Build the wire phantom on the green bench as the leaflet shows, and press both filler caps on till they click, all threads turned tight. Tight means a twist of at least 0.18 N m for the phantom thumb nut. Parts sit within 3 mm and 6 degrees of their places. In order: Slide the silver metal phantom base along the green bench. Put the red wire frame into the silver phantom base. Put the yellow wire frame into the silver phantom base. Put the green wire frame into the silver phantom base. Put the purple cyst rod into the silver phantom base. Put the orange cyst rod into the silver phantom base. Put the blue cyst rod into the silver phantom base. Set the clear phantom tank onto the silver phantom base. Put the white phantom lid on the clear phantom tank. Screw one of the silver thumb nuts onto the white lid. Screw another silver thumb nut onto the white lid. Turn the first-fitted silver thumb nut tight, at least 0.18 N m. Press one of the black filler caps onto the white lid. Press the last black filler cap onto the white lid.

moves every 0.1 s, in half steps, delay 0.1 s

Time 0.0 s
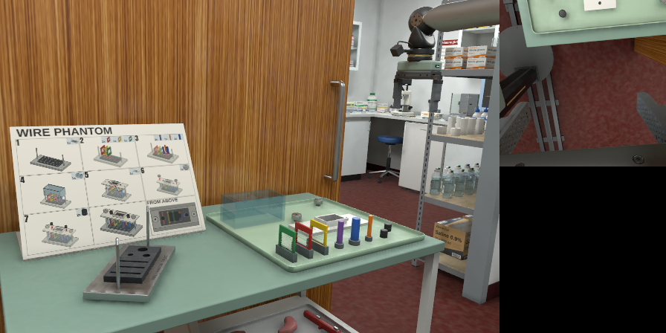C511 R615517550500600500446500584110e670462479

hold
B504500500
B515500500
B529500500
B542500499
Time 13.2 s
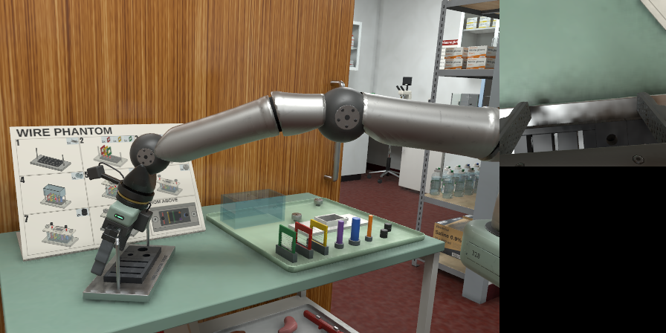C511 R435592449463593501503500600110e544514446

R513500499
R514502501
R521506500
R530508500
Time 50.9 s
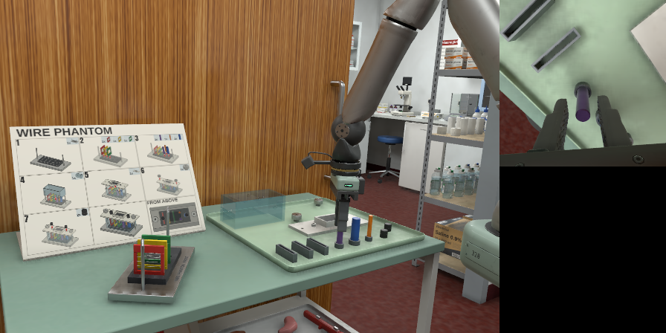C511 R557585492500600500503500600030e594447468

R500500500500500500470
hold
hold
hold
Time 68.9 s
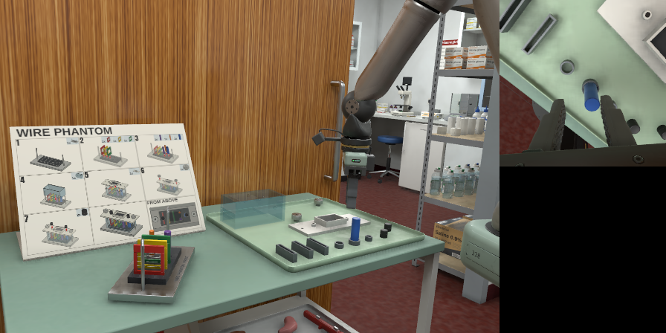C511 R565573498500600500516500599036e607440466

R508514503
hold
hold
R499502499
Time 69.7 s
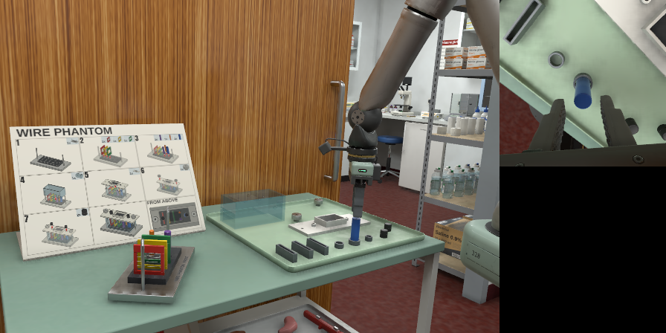C511 R568579499500600500516500599036e603443470

R500528500
R500520500
R500510500
hold
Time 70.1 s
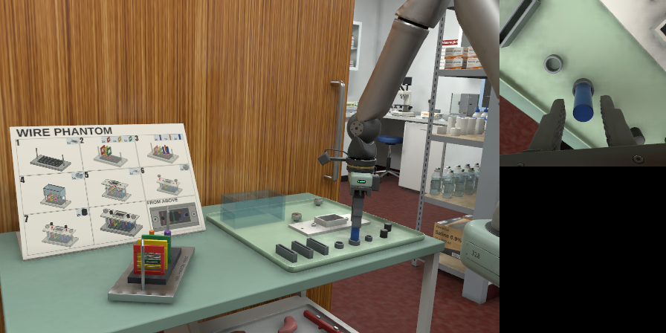C511 R568584499500600500516500599036e600445473

hold
R500500500500500500464
hold
hold
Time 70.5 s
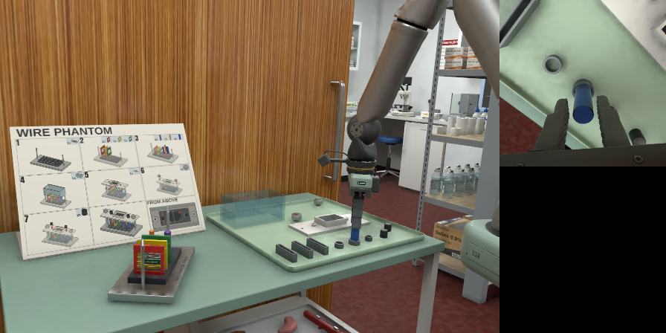C511 R568585499500600500516500599019e600445473

hold
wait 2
R499482501
R497460500
R490436495
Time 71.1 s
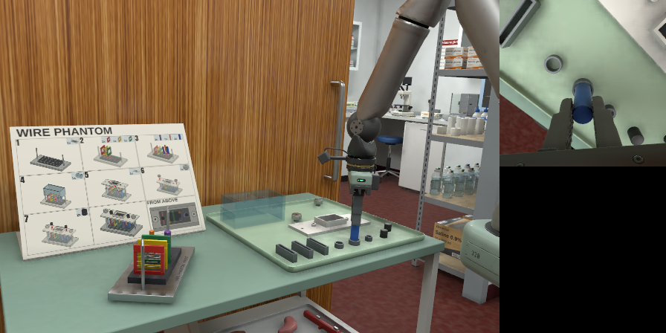C511 R568580499500600500516500599019e603443471

R478420493500502500500
R451422485
R428438476500502500500
R412460471500504500500
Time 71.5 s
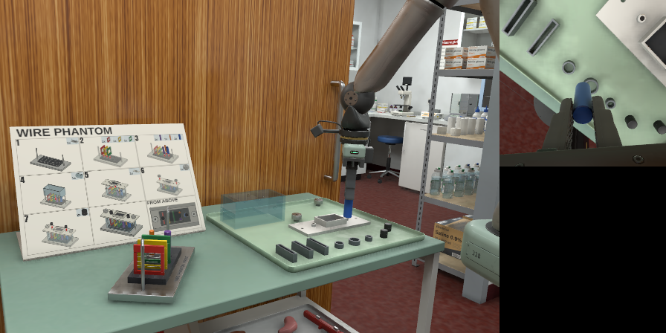C511 R558564495500600500518500598019e609439462

R404476468500504500500e465512499
R398490467
R398500467500504500500
R400506466
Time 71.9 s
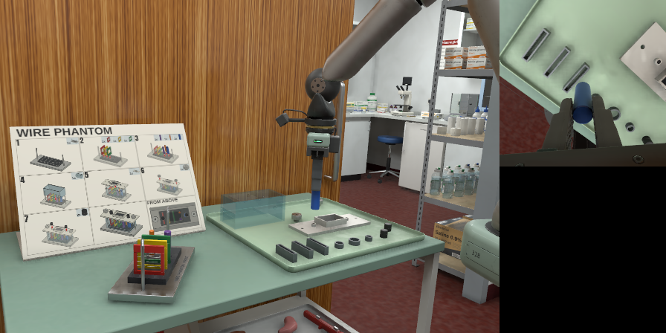C511 R538561489501600500520500598019e602441462

R400506466500504503500
R400506466500504503500
R401506468500504500500
R400508469500504500500
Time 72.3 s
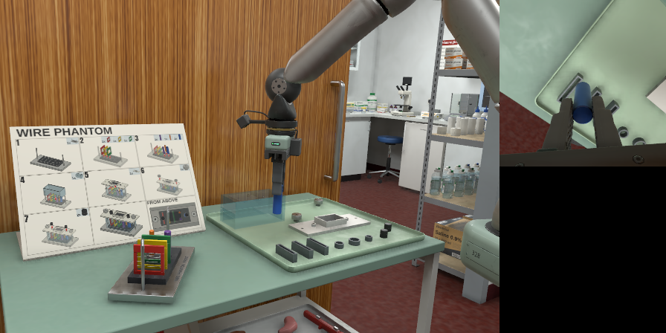C511 R516562481500600500523500597019e588449461

R400506469
R400506466500502503500
R400506466500504503500
R400508466500504500500
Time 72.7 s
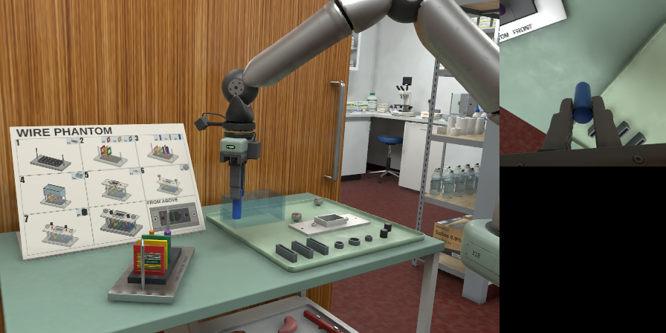C511 R494564474500600500525500597019e573460459

R401510468500504500500
R401516468
R403520469500504503500
R414532473
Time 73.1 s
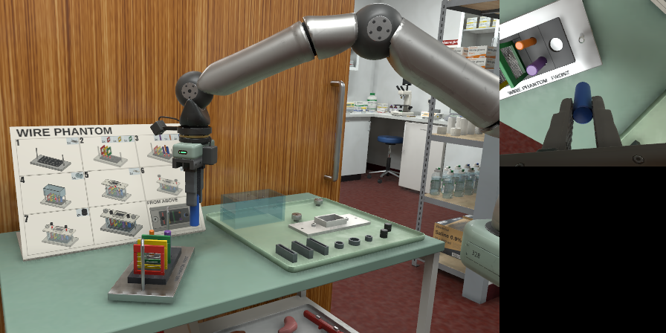C511 R471566466501600500528500596019e558477456

R429542478501502501500
R457542488
R483534496
R497516500
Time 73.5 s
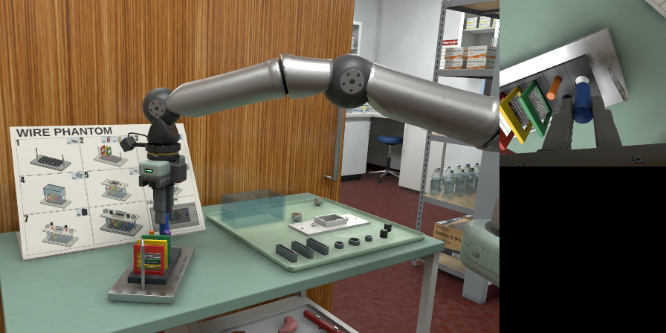C511 R459575462501600501530499595019e548500453

R500504500499500501500
hold
hold
R500504500
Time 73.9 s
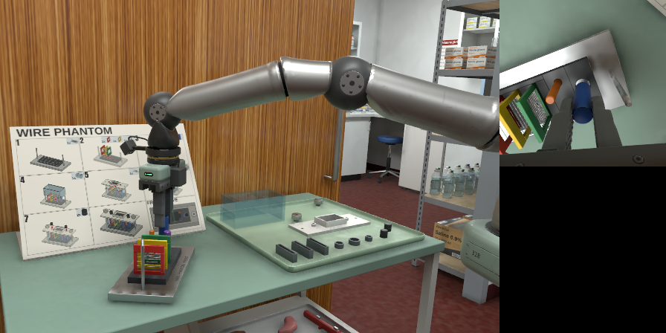C511 R459576462500600500530500595019e547501453

R500508500
R500510500
R500510500
R500512500
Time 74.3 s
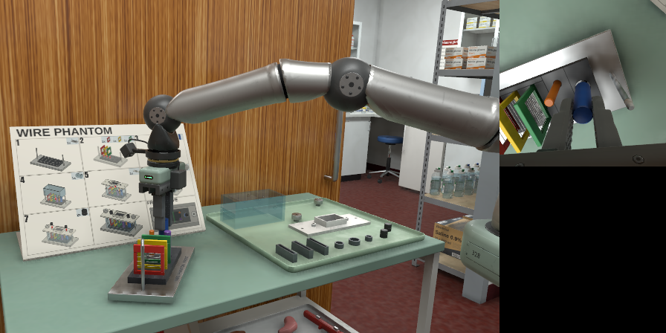C511 R459578462500600500530500595019e547501454

R499512501
R500512500
R500512500
R500508500
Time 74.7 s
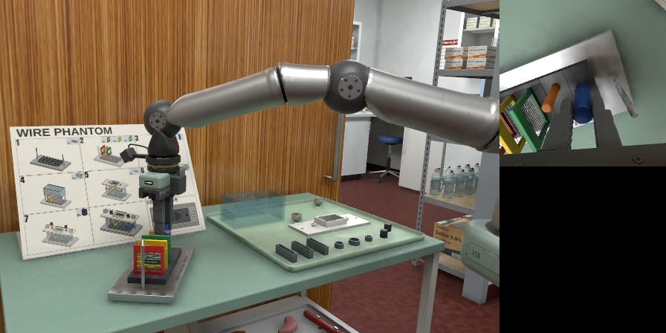C511 R459581462500600500530500595019e547502454

R500506500
hold
hold
R500502500500500500510
R500502500500500500508
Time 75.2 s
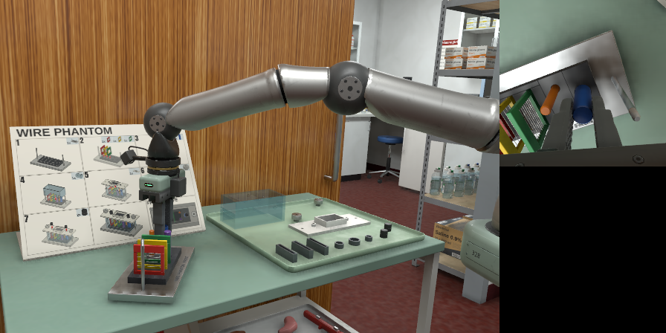C511 R459582462500600500530500595019e547503454

hold
hold
R500496500
R500482500
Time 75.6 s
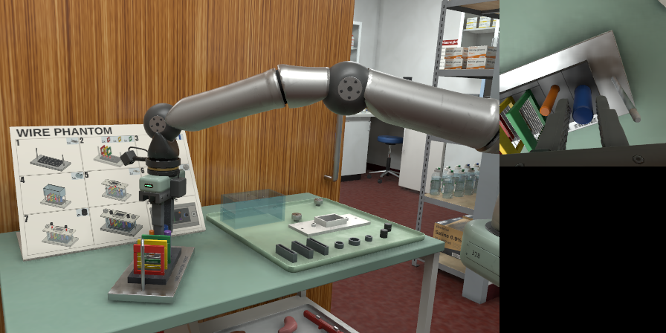C511 R459582462500600500530500595027e547503454

R500462500
R504438504
R509418513500496500540
R521416532500488500540
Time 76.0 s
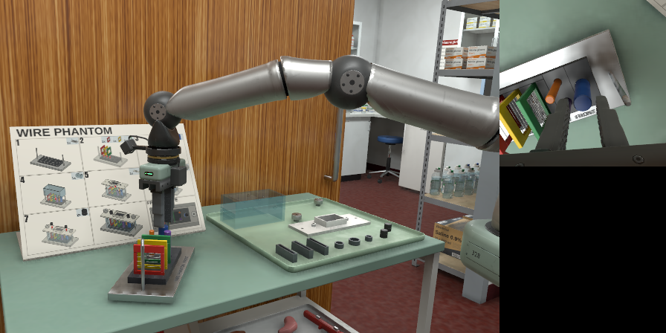C511 R459571463500600500529500596027e549496454

R533426551500482500540
R543448569499478499540
R551472578500474497536
R555492585501472499500
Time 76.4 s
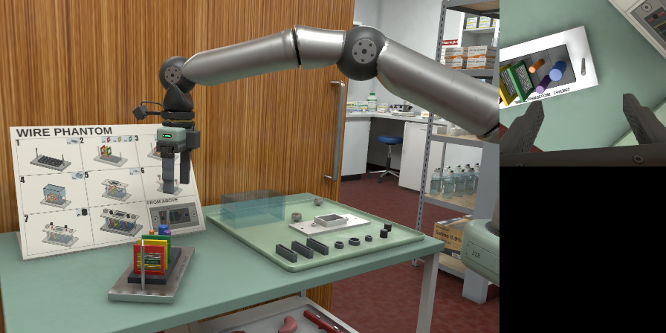C511 R467557476500600500515500599104e556482461

R555504585500470500500
R555512585500470500500
R555518585500472500500
R555518585500472500500
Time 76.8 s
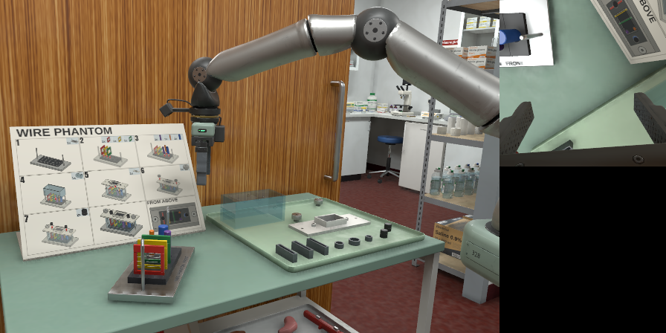C511 R479559495500600500492500600104e564475472

R555518585500472500500
R555518585500472500500
R555520585501472499500
R555522585501470499500
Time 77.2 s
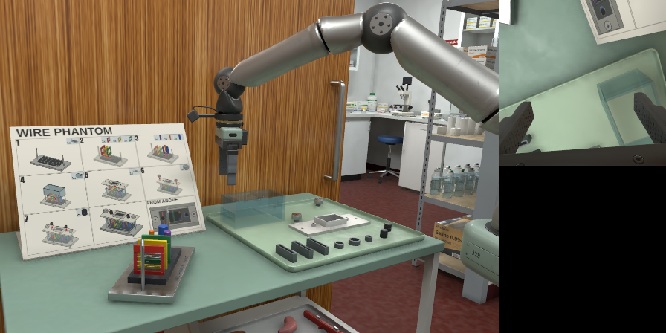C511 R490562512500600500473500596104e569472480

R552526582500472500500
R550532576500476500500
R542536565500478500500
R526532541500484500500
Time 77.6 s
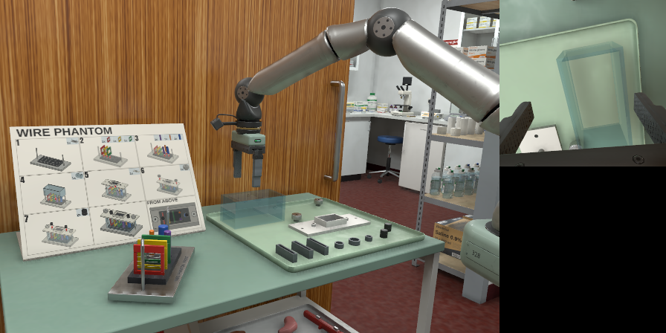C511 R502568530500600500453500588104e575473490

R513526521
R505514506500498500500
R503504503
hold
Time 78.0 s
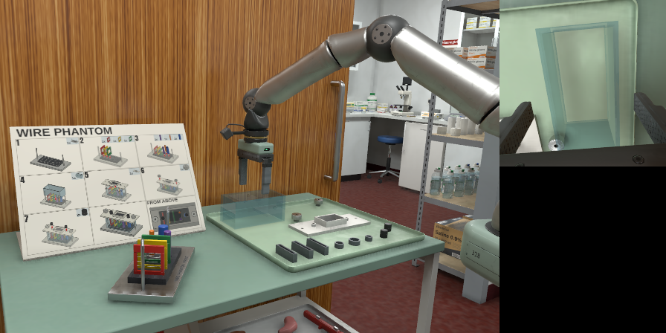C511 R506574536500600500446500584104e576476494

hold
R499512499
R500526500e497514508
R500534500e497518511
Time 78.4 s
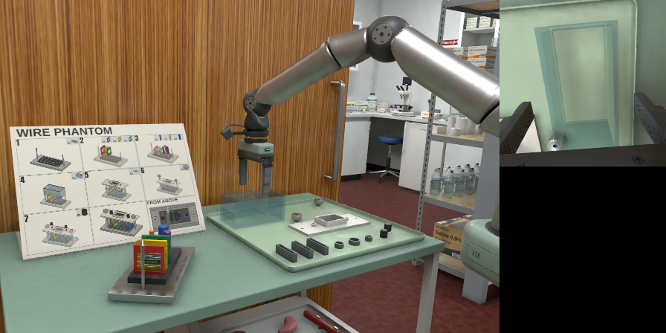C511 R506575536500600500446500584104e576476494

R500534500
R499532499
R500524500
R500512500
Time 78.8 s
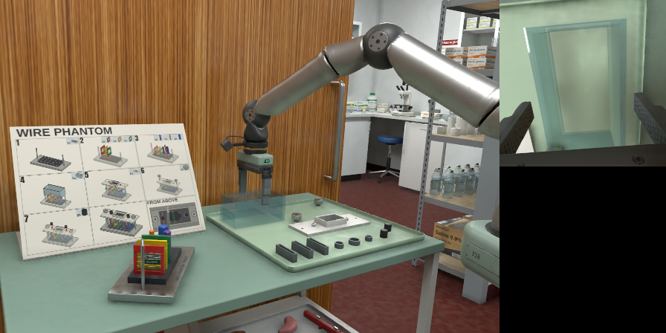C511 R506583536500600500446500584104e574481496

hold
hold
R500500500500500500460
R500500500500500500460
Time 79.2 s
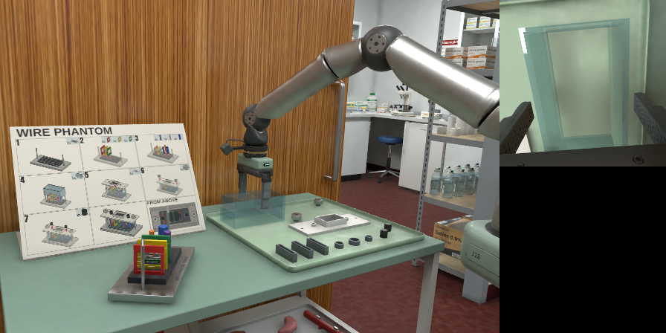C511 R506584536500600500446500584104e574481497

R500500500500500500460
R500500500500500500490
R500500500500500500490
R500500500500500500490
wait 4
R500484500
R497464497
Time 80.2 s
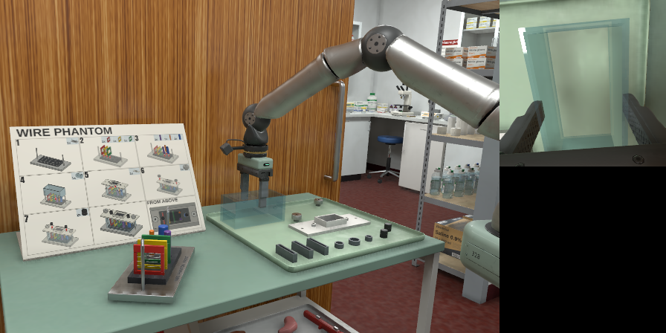C511 R506583536500600500446500584081e574480496

R492442485500496500500
R485426471500490500500
R473426452500484500500
R465436437500480500500
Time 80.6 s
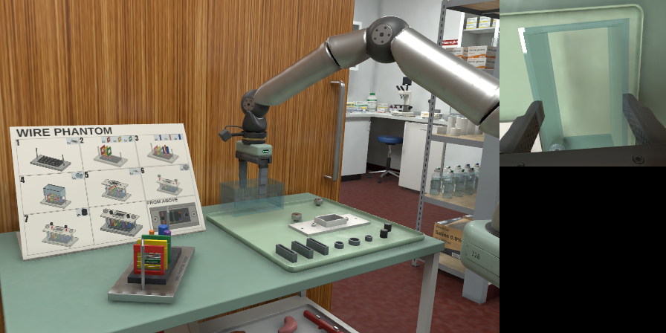C511 R504572533500600500443500582081e576475493

R460450426500478500500
R456460418500474500500
R455468417500472500500
R452476417500474500500
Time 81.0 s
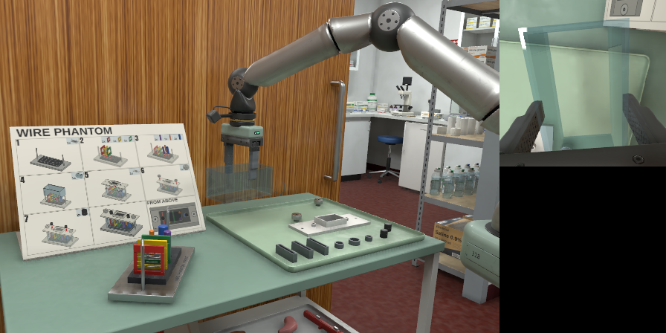C511 R495560517500600500429500571081e574470485

R454480415500474500500
R452482414500472500500
R452480414500472500500
R454480415500474500500
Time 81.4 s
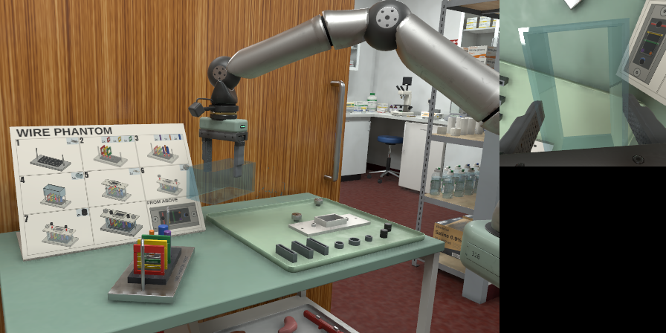C511 R483555495500600500415500552081e568472476

R454480415500474500500
R452480414500472500500
R452482414499472501500
R454484412499472501500
